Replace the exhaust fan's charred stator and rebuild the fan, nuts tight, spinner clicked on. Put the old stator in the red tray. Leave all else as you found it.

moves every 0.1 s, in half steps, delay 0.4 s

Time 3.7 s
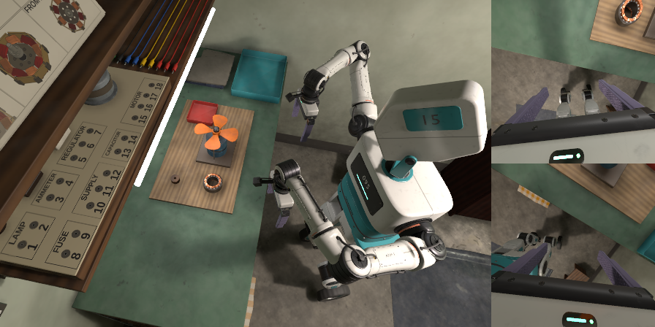C558 R574751454500600500484500599128e628694506 L543758363500600500484500599128e578698297

hold
B504500499
B516500495
B531500491
B544499487
B553499484
B557499483
B555499483
B549500485
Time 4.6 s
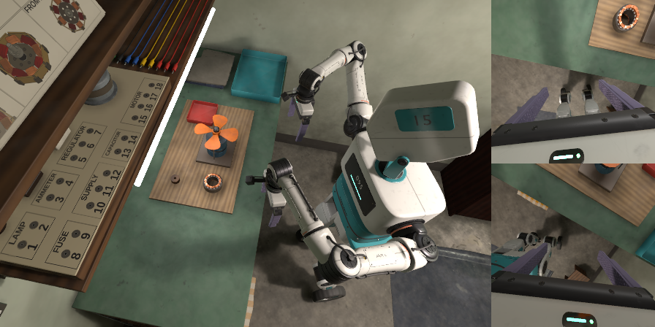C558 R564751454500600500486500599128e619694505 L531758364500600500486500599128e564698297

B538500489
B525500493
hold
hold
hold
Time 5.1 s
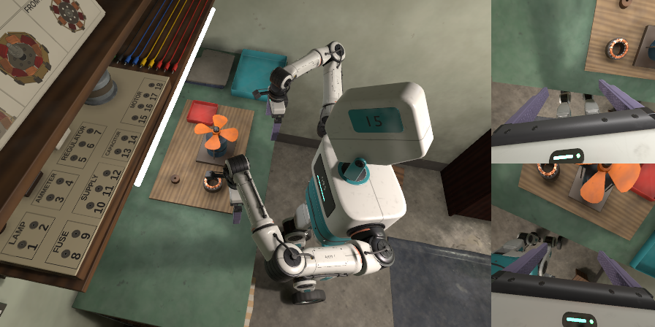C558 R541752455500600500492500600128e599694503 L502759367500600500492500600128e532698299

hold
hold
hold
hold
hold
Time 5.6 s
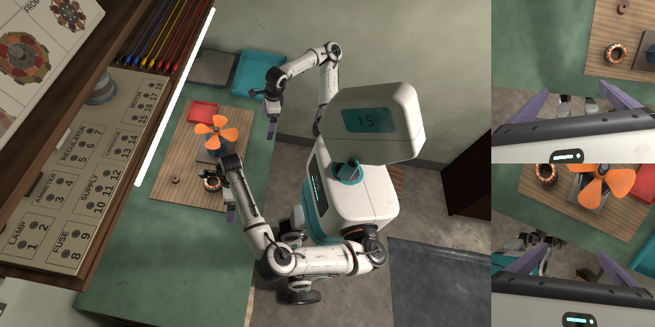C558 R540751456500600500492500600128e597694503 L500758368500600500493500600128e530698299

hold
R498500501498502501500
R498502501
R497502503496504501500
R495504504493506501500
R495504504493506501500e502520506
